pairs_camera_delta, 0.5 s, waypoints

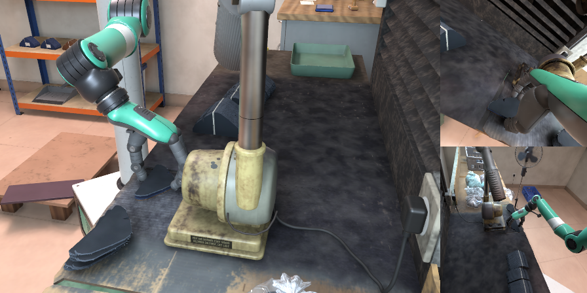R -125 59 860, 1 89 45, 97 10 -23, 58, tips 21 19 153, 30 97 155, 6 98 155. Camera 1236, 0 -88 -48

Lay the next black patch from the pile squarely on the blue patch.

position x=-2 y=-18 z=-9 rotation rx=+0.0 ry=+0.0 rz=-0.1 grip=+8 thumb thumb_x=+0 thumb_y=-5 thumb_z=+0 index index_x=+0 index_y=+4 index_z=+0 middle middle_x=+0 middle_y=+4 middle_z=+0
